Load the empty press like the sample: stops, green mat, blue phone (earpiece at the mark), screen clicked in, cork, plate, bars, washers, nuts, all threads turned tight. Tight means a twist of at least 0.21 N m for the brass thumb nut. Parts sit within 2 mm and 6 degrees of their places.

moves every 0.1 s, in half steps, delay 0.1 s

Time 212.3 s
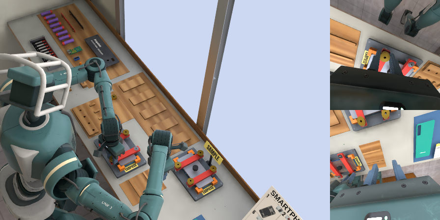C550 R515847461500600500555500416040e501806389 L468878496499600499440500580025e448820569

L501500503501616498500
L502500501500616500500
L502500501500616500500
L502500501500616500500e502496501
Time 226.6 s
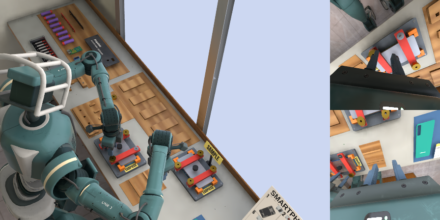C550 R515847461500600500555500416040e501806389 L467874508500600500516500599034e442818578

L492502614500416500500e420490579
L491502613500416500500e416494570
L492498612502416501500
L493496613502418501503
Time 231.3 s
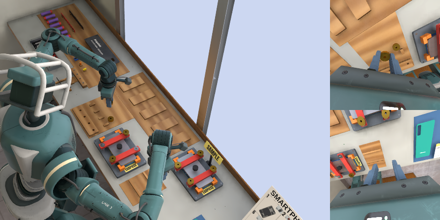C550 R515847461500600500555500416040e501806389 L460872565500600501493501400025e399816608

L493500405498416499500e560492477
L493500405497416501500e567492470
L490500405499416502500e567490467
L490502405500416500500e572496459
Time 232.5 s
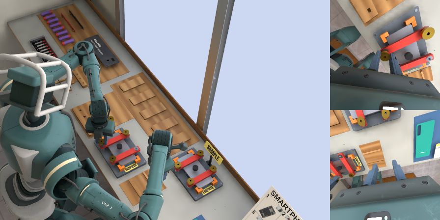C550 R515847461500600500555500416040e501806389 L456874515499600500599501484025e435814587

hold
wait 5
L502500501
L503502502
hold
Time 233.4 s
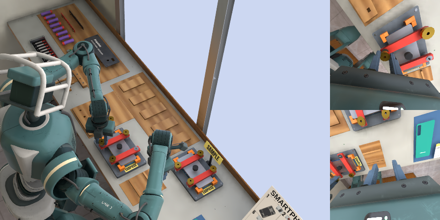C550 R515847461500600500555500416040e501806389 L456874515499600500599501484025e435814587

L500502500
L500504500
L500506500
L500508500
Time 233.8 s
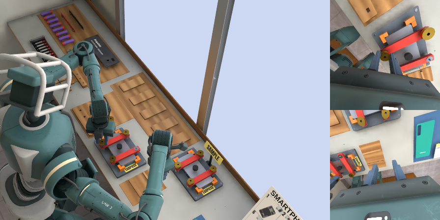C550 R515847461500600500555500416040e501806389 L456875515499600500599501484025e435815587

L500510500
L500508500502500501500
hold
hold
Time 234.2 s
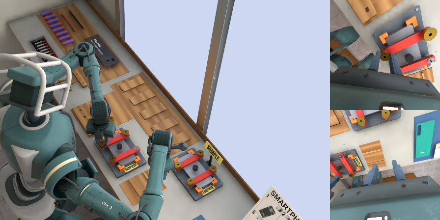C550 R515847461500600500555500416040e501806389 L456877515499600500599501484026e435816587

L500502500500548500500
L500502500500596500500
L500502500499612502500
L500502500499614502500
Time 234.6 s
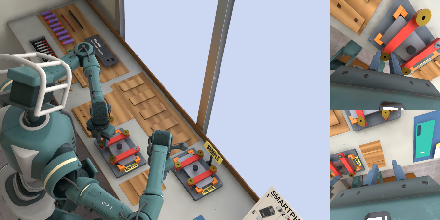C550 R515847461500600500555500416040e501806389 L456877515499600500581501442025e435816587

L500502500500614500500e501496498
L498502499500614500500
L498502499500616500500
L498502499499614502500
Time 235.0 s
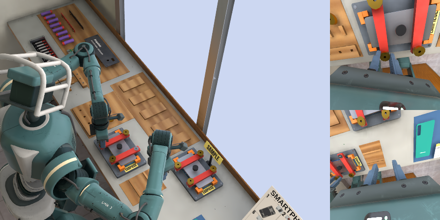C550 R515847461500600500555500416040e501806389 L456877515499600500508500400025e435816587

L498502499499612502500
L498502499500614500500e501496498
L498502499500614500500
L498502499499614502500
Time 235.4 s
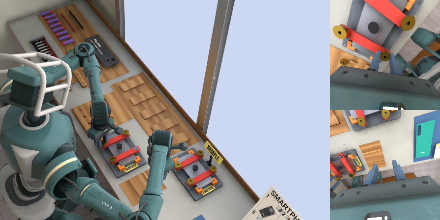C550 R515847461500600500555500416040e501806389 L456877515499600500429500430025e435816587

L497502501499614502500
L497502501499612502500
L497502501500612500500e499496502
L497502501500612500500
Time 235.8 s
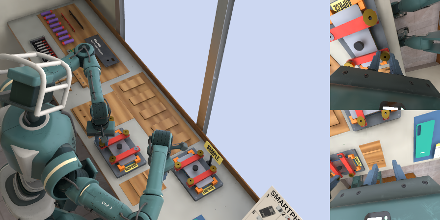C550 R515847461500600500555500416040e501806389 L456877515499600500400499508025e435817587

L497502501499614502500
L499502502499614502500
L499502502500614500500
L499502502500614500500
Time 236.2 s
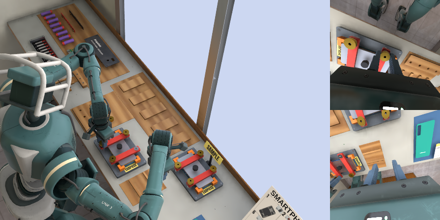C550 R515847461500600500555500416040e501806389 L456877515499600500442500581025e435817587

L499502502499612502500e499498502
L499502502499612502500
L499502502500614500500
L499502502500614500500
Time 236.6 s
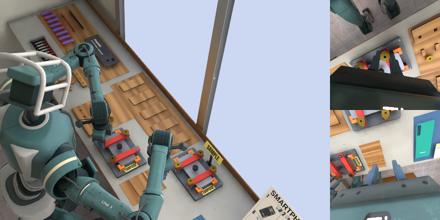C550 R515847461500600500555500416040e501805389 L456877515499600500524500597025e435817587

L500502500500614500500
L500502500500606500509
L500502500499568502500
L500502500499518502500
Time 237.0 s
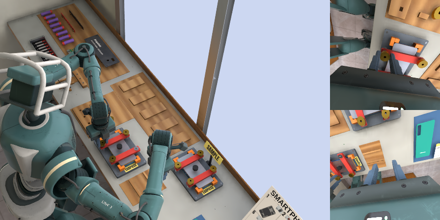C550 R515847461500600500555500416040e501805389 L456877515499600500586501550031e435817587

L500500500500456500500e498494503
L500500500501408498500
L500500500501388498500
L500498500500384500500
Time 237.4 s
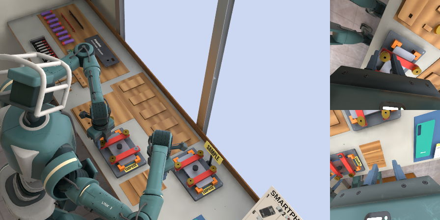C550 R515847461500600500555500416040e501806389 L456877515499600500558500581034e435817587

L498500499500384500500
L501500498500384500500
L501500498500384500500e501494498
L500500500502384501500
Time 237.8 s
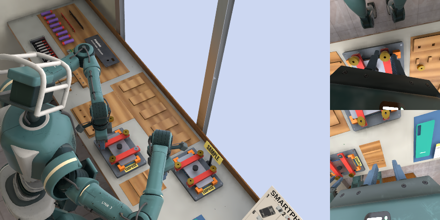C550 R515847461500600500555500416040e501806389 L456877515499600500474500596034e435817587

L500500500502384501500
L500502500500384500500
L500500500501384498500
L500500500500386500500
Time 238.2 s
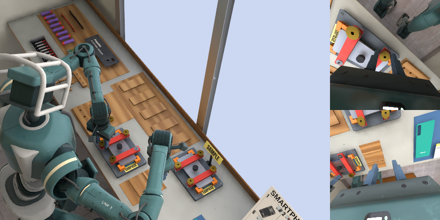C550 R515847461500600500555500416040e501806389 L456877515499600500409499541034e435817587

L501500498500384500500e501494498
L503500499502384501500
L502500501502384501500
L500500500500384500500
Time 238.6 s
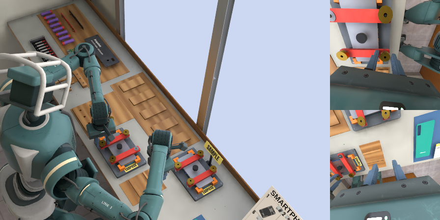C550 R515847461500600500555500416040e501806389 L456877515499600500411499455034e435816587

L500500500500384500500
L499500502500384500500e498496499
Re500500500 L501500503500384500500
L500500500500384500500
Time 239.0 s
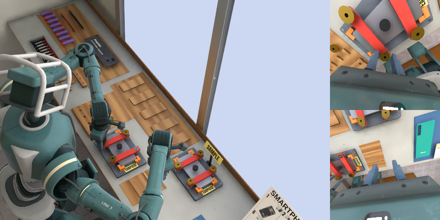C550 R515848461500600500554500416040e501806389 L456878515499600500479500402034e435817587

L500500500503384499500
L500502500502384501500
L500498500500384500500
L499500502500386500500
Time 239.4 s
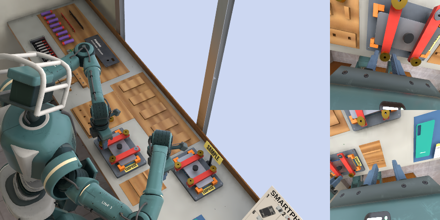C550 R515848461500600500555500416040e501806389 L456877515499600500562501422034e435816587

L499500502500384500500
L500500500500392500489
L498500499500430500500
L498500499500472500500
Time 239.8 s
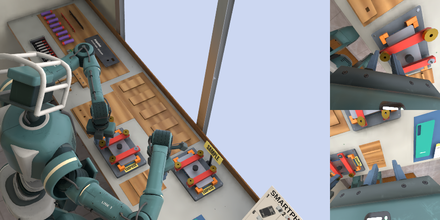C550 R515847461500600500555500416040e501806389 L456877515499600500600501491029e435817587

hold
hold
L500500500500502500496
hold
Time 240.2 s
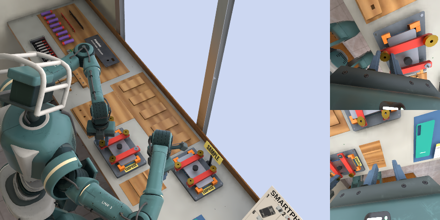C550 R515847461500600500555500416040e501806389 L456877515499600500600501497026e435817587

hold
L500500500500548500500
L500500500500598500500
L500500500500614500500e501494498
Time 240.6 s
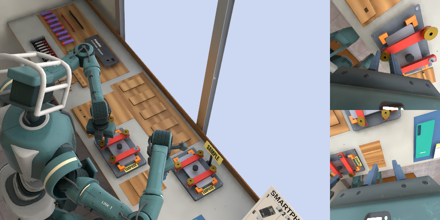C550 R515847461500600500555500416040e501806389 L456877515499600500596501472026e435817587

L500500500500616500500
L498500499500616500500
L498500499500616500500
L498500499499616502500
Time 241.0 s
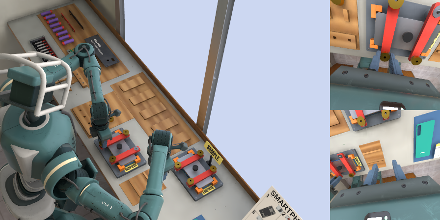C550 R515847461500600500555500416040e501806389 L456877515499600500539501408025e435817587

L498500499499616502500e501496498
L498500499499616502500
L498500499498616499500
L497500501497616501500
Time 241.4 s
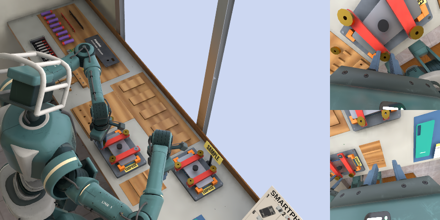C550 R515847461500600500555500416040e501805389 L456877515499600500453500412025e435816587

L497500501499616502500
L497500501500616500500
L497500501500616500500e499494502
L497500501500616500500
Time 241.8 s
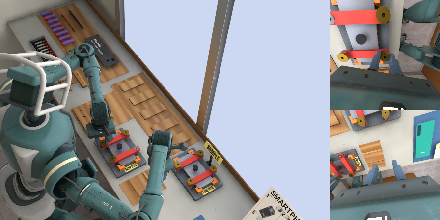C550 R515847461500600500555500416040e501805389 L456877515499600500402499480025e435817587

L499500502500616500500
L499500502500616500500
L499500502500616500500
L499500502500616500500e499496502
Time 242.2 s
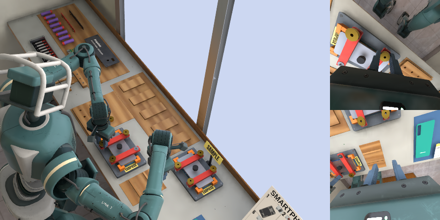C550 R515847461500600500555500416040e501806389 L456877515499600500422499563025e435817587

L499500502500616500500
L499500502500616500500
L499500502499616502500
L499500502499616502500
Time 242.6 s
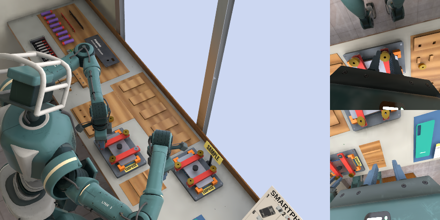C550 R515847461500600500555500416040e501805389 L456877515499600500500500600025e435817587

L500500500500616500500e501496498
L500500500500616500500
L500500500499608502510
L500500500500570500509
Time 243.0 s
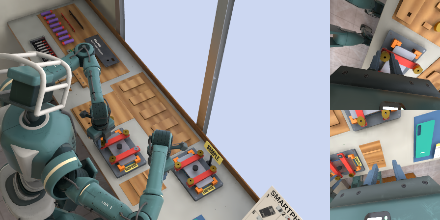C550 R515847461500600500555500416040e501805389 L456877515499600500577501564026e435817587

L500500500500520500500
L500500500500458500500
L500500500500408500500e499496502
L500500500500386500500
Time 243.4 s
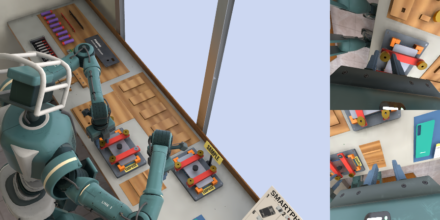C550 R515847461500600500555500416040e501805389 L456877515499600500574501567034e435817587

L500500500500384500500
L500500500500384500500
L501500498501384498500
L501500498503384499500e503494499
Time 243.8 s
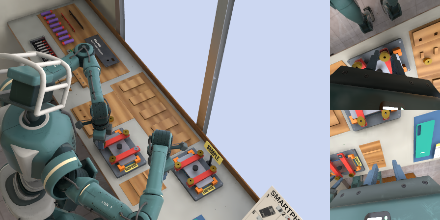C550 R515847461500600500555500416040e501805389 L456877515499600500495500600034e435817587

L500500500502384501500
L500500500500384500500
L501502498500384500500
L501500498500384500500e500498500
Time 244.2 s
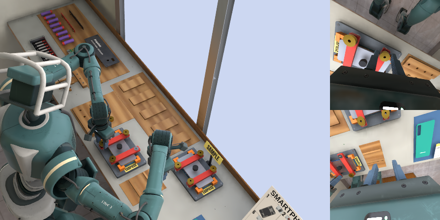C550 R515847461500600500555500416040e501805389 L456877515499600500420499559034e435817587

L500500500500384500500
L500500500502386501500
L500500500502384501500
L500500500500384500500e499498502
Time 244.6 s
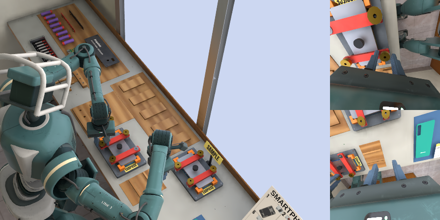C550 R515847461500600500555500416040e501806389 L456878515499600500403499476034e435817587

L502500501500384500500
L502500501500384500500
Re499500502 L500500500500384500500e500498500
L499500502502384501500
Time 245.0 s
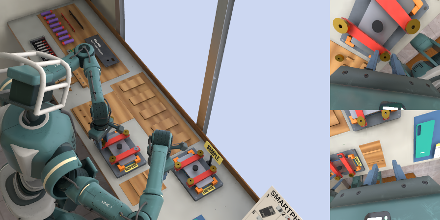C550 R515848461500600500555500416040e501805389 L456878515499600500458499409034e435818587

L499500502502384501500
L500500500501384498500
L500500500501384498500
L500500500500384500500e499496502
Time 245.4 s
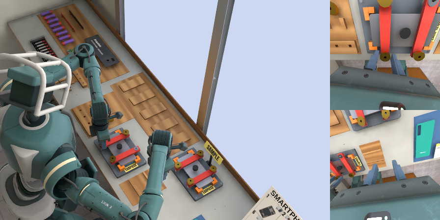C550 R515847461500600500555500416040e500805389 L456878515499600500544501410034e435817587

L500500500500386500500
L500500500500384500500
L500500500500392500489
L499500502500432500500
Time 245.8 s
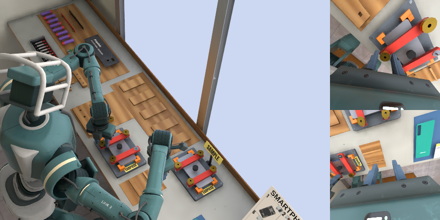C550 R515847461500600500555500416040e500805389 L456878515499600500597501476034e435817587

L500500500500474500500
L498500499500494500500
hold
L498500499500500500497
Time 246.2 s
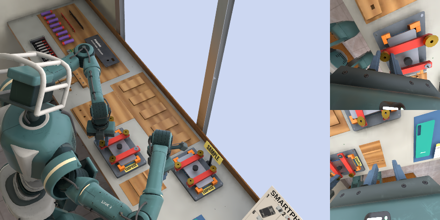C550 R515847461500600500555500416040e500805389 L456878516499600500600501498026e435818587

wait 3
L500500500500550500500
L500500500500600500500e500494500
L500500500500616500500
L498500499500616500500
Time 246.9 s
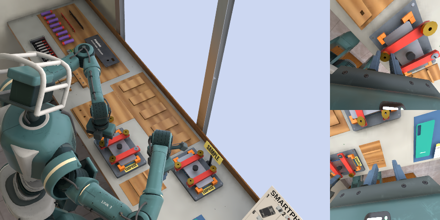C550 R515848461500600500555500416040e500805389 L456878516499600500592501462025e435817587

L498500499500616500500
L498500499499616502500
L498500499499616502500e501494498
L498500499500616500500
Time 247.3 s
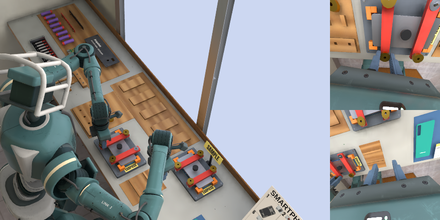C550 R515847461500600500555500416040e500805389 L456878515499600500529500404025e435818587

L498500499500616500500
L497500501499618502500
L497500501499616502500
L497500501500616500500
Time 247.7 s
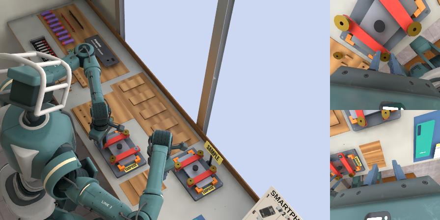C550 R515848461500600500555500416040e500805389 L456878515499600500444499417025e435817587

L497500501500616500500e500494500
L497500501500616500500
L497500501500618500500
L499500502500616500500
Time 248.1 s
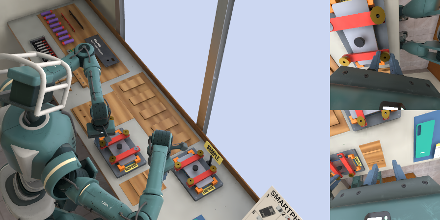C550 R515848461500600500555500416040e500805389 L456878515499600500400499491025e435817587

L499500502500616500500
L499500502499616502500
L499500502499616502500e498494503
L499500502500616500500
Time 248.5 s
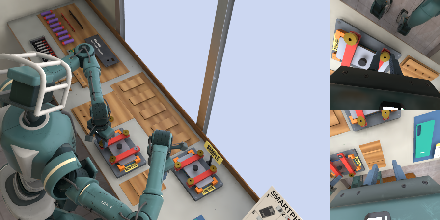C550 R515847461500600500555500416040e500805389 L456878515499600500430499572025e435818587

L499500502500616500500
L499500502500616500500
L499500502500616500500
L500500500500616500500e500494500
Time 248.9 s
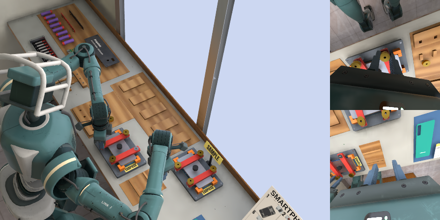C550 R515847461500600500555500416040e500805389 L456878515499600500511500599025e435817587

L500500500499616502500
L500500500499610502509
L500500500498570499500
L500500500498518499500
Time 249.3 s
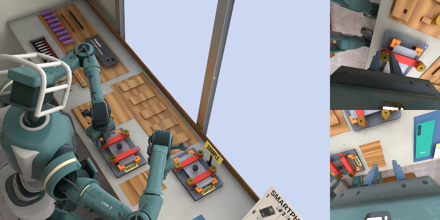C550 R515847461500600500555500416040e500806389 L456878515499600501583501555025e435817587

L500502500500456500500
L500502500500408500500
L500500500500388500500e500492500
L500498500500384500500
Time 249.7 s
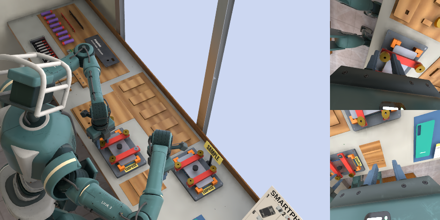C550 R515847461500600500555500416040e500806389 L456878515499600500567500574034e435817587

L499500497500384500500
L499500497500384500500
L500500500502384501500
L500500500502384501500
